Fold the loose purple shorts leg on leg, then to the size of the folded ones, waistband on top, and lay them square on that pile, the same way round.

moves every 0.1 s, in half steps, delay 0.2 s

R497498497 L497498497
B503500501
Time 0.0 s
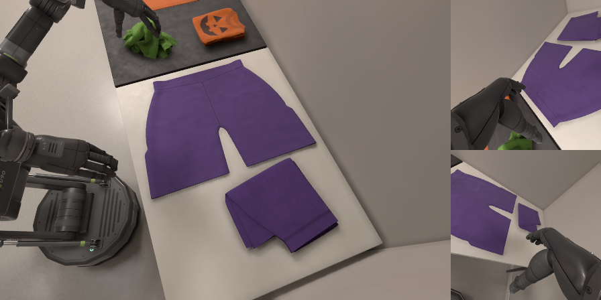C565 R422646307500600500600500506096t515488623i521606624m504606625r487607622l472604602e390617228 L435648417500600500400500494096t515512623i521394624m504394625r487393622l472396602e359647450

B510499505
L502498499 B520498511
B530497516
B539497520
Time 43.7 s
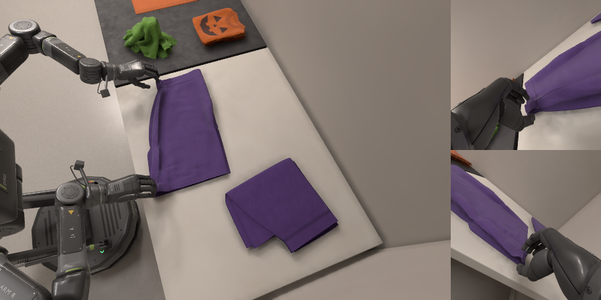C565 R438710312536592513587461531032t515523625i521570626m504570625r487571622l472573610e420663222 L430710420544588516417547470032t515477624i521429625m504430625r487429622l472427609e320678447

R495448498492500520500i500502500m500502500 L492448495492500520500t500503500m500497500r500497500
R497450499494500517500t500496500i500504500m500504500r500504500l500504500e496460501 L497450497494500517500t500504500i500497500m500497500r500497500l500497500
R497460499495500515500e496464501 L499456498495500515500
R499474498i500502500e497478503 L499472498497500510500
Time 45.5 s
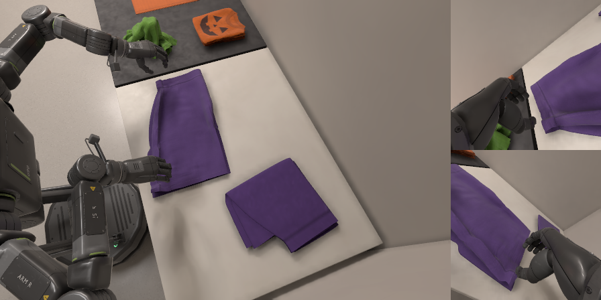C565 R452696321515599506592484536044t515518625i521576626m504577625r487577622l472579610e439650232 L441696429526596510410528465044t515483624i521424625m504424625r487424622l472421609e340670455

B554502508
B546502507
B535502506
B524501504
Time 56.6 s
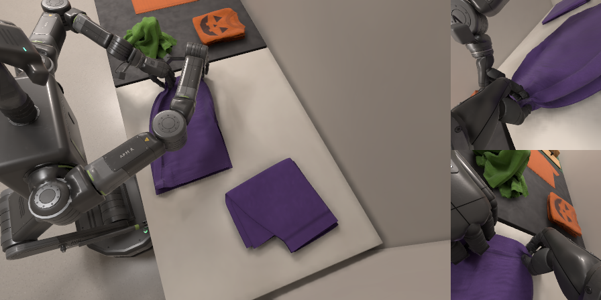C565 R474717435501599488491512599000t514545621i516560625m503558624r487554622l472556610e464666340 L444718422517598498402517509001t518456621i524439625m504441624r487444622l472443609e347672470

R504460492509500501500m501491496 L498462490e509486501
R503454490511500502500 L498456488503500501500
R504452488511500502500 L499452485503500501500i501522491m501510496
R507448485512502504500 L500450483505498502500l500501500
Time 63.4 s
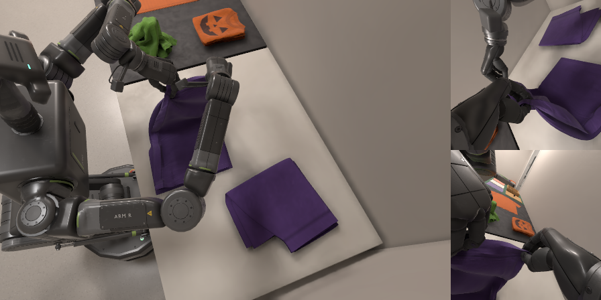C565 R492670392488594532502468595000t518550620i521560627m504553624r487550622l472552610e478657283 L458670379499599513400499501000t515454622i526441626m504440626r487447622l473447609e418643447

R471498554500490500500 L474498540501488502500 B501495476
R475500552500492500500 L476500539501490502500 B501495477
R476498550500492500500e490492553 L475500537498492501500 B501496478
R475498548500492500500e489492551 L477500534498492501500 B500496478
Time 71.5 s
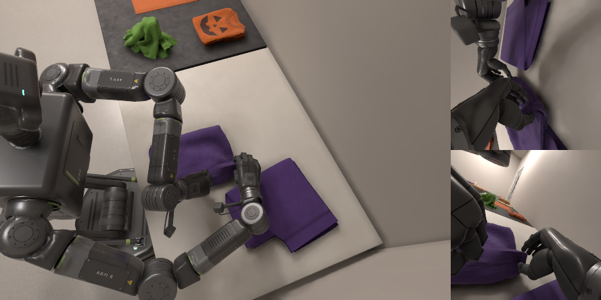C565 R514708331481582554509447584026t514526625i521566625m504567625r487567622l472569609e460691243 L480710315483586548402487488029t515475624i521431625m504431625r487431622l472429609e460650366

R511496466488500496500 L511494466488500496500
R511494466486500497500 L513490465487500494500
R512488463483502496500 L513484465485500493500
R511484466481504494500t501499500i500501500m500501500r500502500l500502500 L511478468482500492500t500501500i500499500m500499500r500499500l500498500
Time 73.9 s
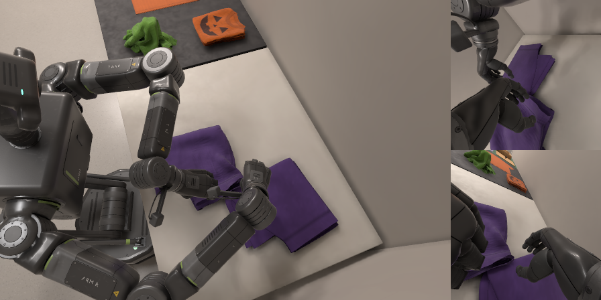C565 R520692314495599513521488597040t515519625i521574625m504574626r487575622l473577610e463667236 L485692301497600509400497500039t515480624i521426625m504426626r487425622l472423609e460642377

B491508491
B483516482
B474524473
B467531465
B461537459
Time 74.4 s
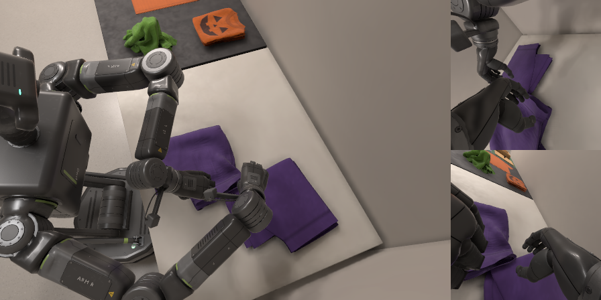C565 R517692312495599514524488596040t515519625i521574625m504574626r487575622l473577610e457667236 L481692300497600509400497502039t515480624i521426625m504426626r487425622l472423609e457642377

B456542455
B452546451
B451548448
B451549446
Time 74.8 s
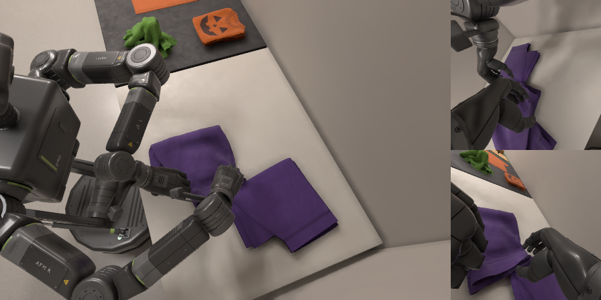C565 R498692310497599514535488593040t515519625i521574625m504574626r487575622l473577610e431666240 L461692302498600509401497513039t515480624i521426625m504426626r487425622l472423609e447642381

L501500502 B451548447
B453546450
B456542454
B461537459
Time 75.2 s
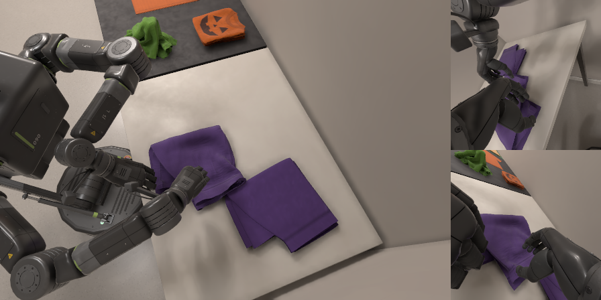C565 R473692310500599514548488587040t515519625i521574625m504574626r487575622l473577610e396667251 L436692308500600509404497528039t515480624i521426625m504426626r487425622l472423609e433642387

B467532465
B474525472
B482517481
B490509489
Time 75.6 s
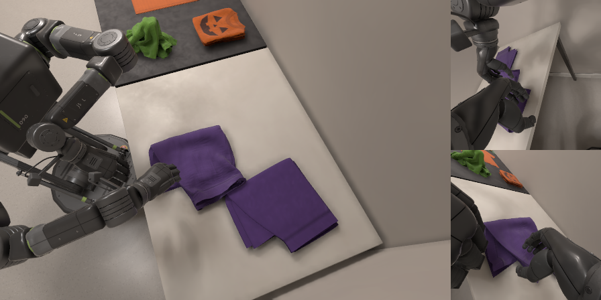C565 R454692312501599514558488580040t515519625i521574625m504574626r487575622l473577610e370667264 L416692315501600509408497540039t515480624i521426625m504426626r487425622l472423609e423643394

hold
hold
hold
hold
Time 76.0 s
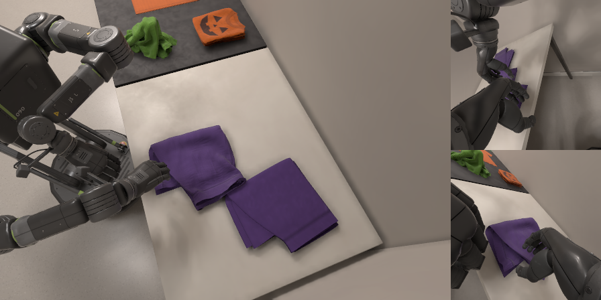C565 R448692314502599514561488578040t515519625i521574625m504574626r487575622l473577610e362667268 L410692318501600509410497543040t515480624i521426625m504426626r487425622l472423609e421643396

hold
hold
hold
hold
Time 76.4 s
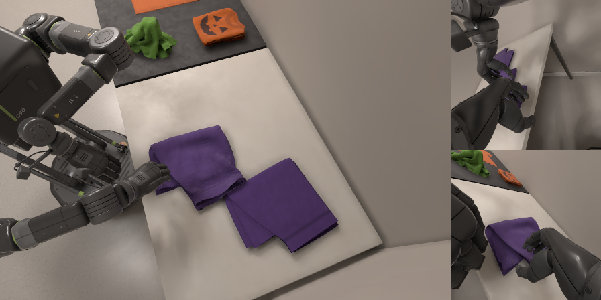C565 R448692313502599514561488578040t515519625i521574625m504574626r487575622l473577610e362667268 L411692317501600509410497543040t515480624i521426625m504426626r487425622l472423609e421642396

hold
hold
Rt500499500i500501500m500501500r500501500l500501500 L498496524497502499500t500502500i500498500m500498500r500498500l501498500
Rt500493500i500507500m500507500r500507500l500507500 L500494547497506499500t500507500i500493500m500493500r500494500l501494500
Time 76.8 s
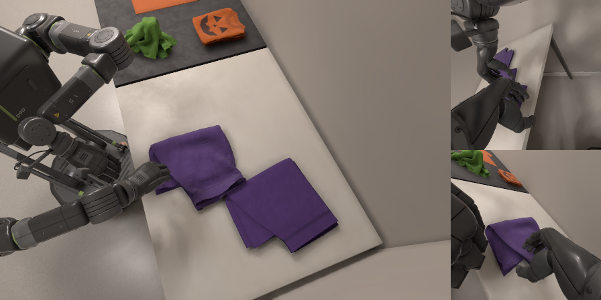C565 R448692313502599514561488578040t515519625i521574625m504574626r487575622l473577610e362667268 L411692317501600509410497543040t515480624i521426625m504426626r487425622l472423609e421643396

Rt500490500i500509500m500510500r500509500l500506500 L506492568496508500500r500494500
Ri500508500m500508500l500506500 L508492574496508500500l500496500
Rl500504500 L510494579495508498500
L513494585497510497500e524500592
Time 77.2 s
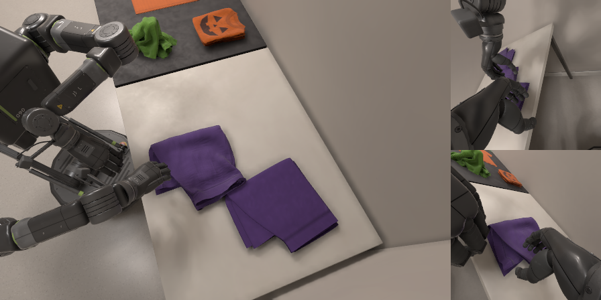C565 R448692313502599514561488578051t515514625i521580625m504580626r487581622l473582610e362667268 L411691324502600507411498546050t515485624i521421625m504420626r487420622l473418609e424643403

L518494589495512498500e520500606
L523492590495512498500
L529494589495514498500
L536494589495514498500
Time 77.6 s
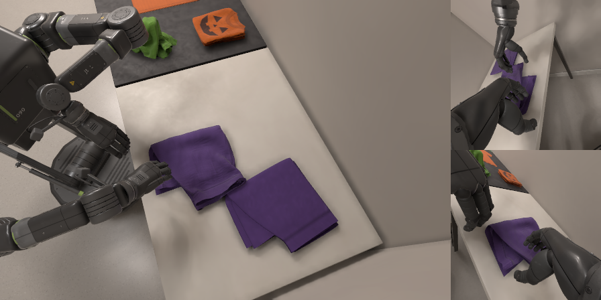C565 R448692313502599514561488578059t515510625i521584625m504584626r487584622l473586610e362667268 L414691340504600503415502552053t515487624i521419625m504419626r487419622l473417609e429643421

R498498507500506500500 L539496581495514498500
R497500514500512500500 L544496571493514498500
R496502518499516498500 L549498556493516498500
R495504521499520498500 L555498545493516498500e475522593
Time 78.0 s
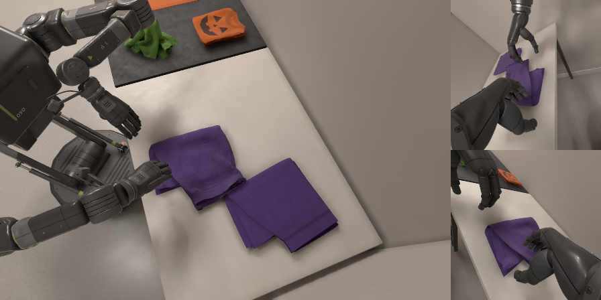C565 R448692314502599514562488577059t515510625i521584625m504584626r487584622l473586610e362667267 L421690357506600499420505559053t515487624i521419625m504419626r487419622l473417609e430647445

R496504523499522498500 L562498530495518498500
R496504525499524498500 L572500522497520497500
R495504527497526499500 L584502518497522497500
R496504529497530499500 L594502518497522497500
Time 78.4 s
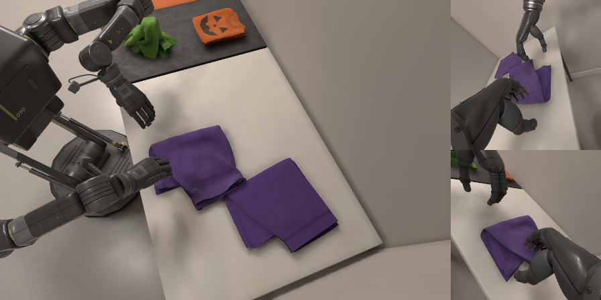C565 R448693318504599513572488569059t515510625i521584625m504584626r487584622l473586610e360667266 L432690366507600494427509568053t515487624i521419625m504419626r487419622l473417609e425651464

R495504532497532499500 L600504516497522497500
R495506532499532498500 L604506515496520495500
R494508534499532498500 L600506512496520495500e502512499
R494508536499534498500e512486508 L596508511497520497500e505510492
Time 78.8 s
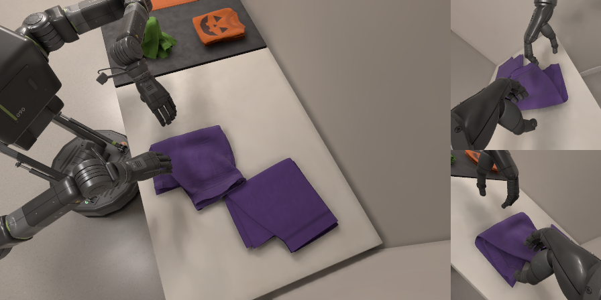C565 R448694323507599510584488554059t515510625i521584625m504584626r487584622l473586610e359665265 L450691369507599491438511578053t515487624i521419625m504419626r487419622l473417609e423656471

R495506538499536498500 L586508508497518497500
R495504538499538498500 L579510507497518497500
R493508539497538499500 L568514504497516497500
R495508538497538499500 L559520499497514497500
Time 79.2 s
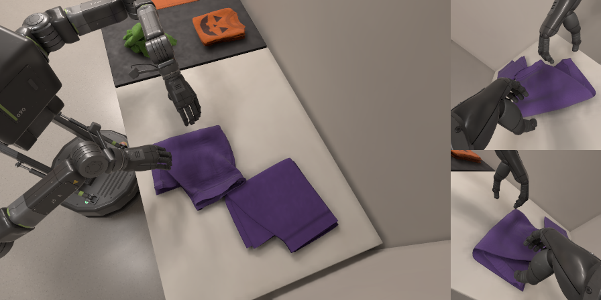C565 R447696330511599507594487533059t515510625i521584625m504584626r487584622l473586610e361663266 L470693371507599487449514585053t515487624i521419625m504419626r487419622l473417609e424658469

R495508538499536498500 L550526496499512496500
R495506538499536498500 L544530492499510496500
R494506536499536498500 L538530492499508498500
R494506536499536498500e539492547 L531526493499508498500
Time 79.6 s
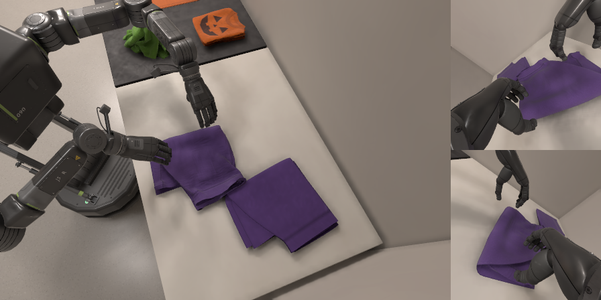C565 R447698337513599503599487508059t515510625i521584625m504584626r487584622l473586610e367662272 L483697371507599485458517589053t515487624i521419625m504419626r487419622l473417609e426662464

R496506536499536498500 L518514496
R496504534497534499500 L506504498
R495506532497532499500
R494506530497530499500
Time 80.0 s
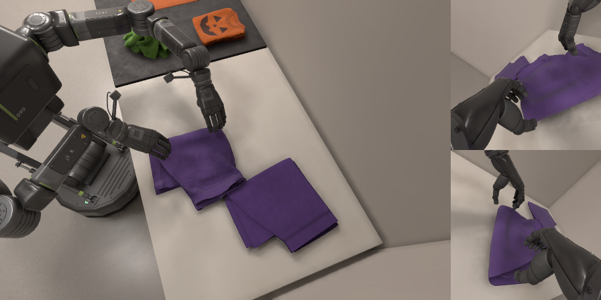C565 R446699344514599500598486487059t515510625i521584625m504584626r487584622l473586610e374661280 L489702370506598484463517591053t515487624i521419625m504419626r487419622l473417609e428666458

R495506527499526498500 L497498499500500500500
R496504525499526498500
R498504522499522498500
R496504523498522501500 L495496498
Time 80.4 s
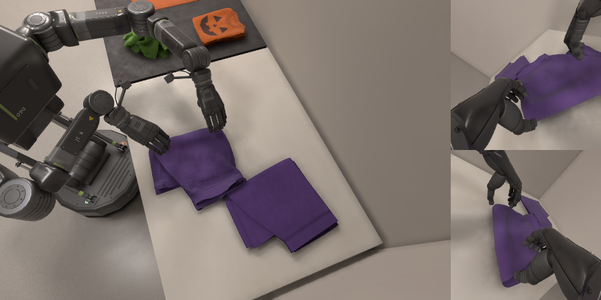C565 R446701351515599495592484464059t515510625i521584625m504584626r487584622l473586610e381662290 L490702370507598484463517591053t515487624i521419625m504419626r487419622l473417609e428666458

R496504518498518501500
R495502515500516500500 L497496499
R496500508499510498500e507496519
hold
